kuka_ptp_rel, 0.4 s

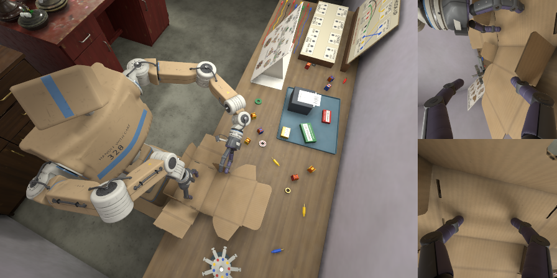R joints 116 -7 -118 90 -58 9 88, 423 -25 819, 22 5 -97, -18 98 1, 89, tips 0 -53 146, 0 53 147. L joints 84 33 -89 67 -27 47 50, 532 73 927, 6 -95 -30, 17 31 -94, 88, tips 0 52 146, 0 -52 146. Torso joints 391. Base. Camera 605 -187 1785, -20 39 -90, 91 41 -3

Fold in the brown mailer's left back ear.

R: PTP_REL {A1 -0.09, A2 0.00, A3 -0.07, A4 -0.11, A5 0.06, A6 0.00, A7 -0.09}
R: GRIP(88.6)
L: PTP_REL {A1 0.83, A2 5.05, A3 -0.88, A4 10.54, A5 3.11, A6 -4.65, A7 4.26}
L: GRIP(89.4)
